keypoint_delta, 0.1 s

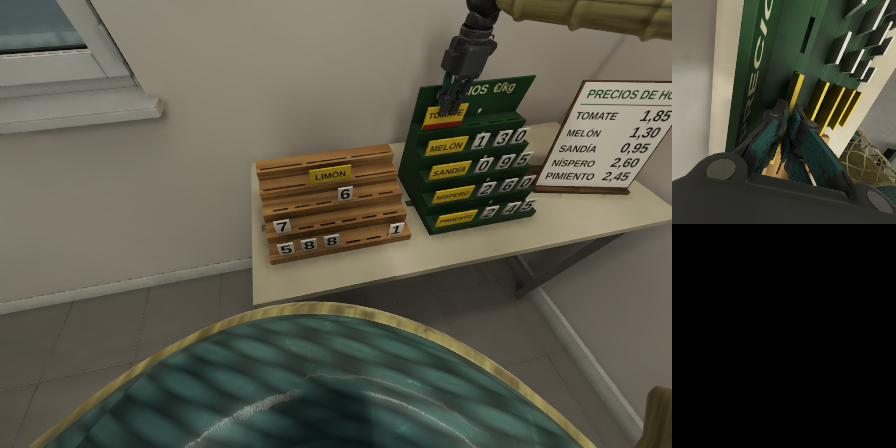R 295 337 641, 0 100 -1, 21 0 -98, 4. Base. Head 18 53. Camera 601, 0 80 60, 100 0 0

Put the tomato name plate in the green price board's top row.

R500501500502501496500501505 B500500500 E500500
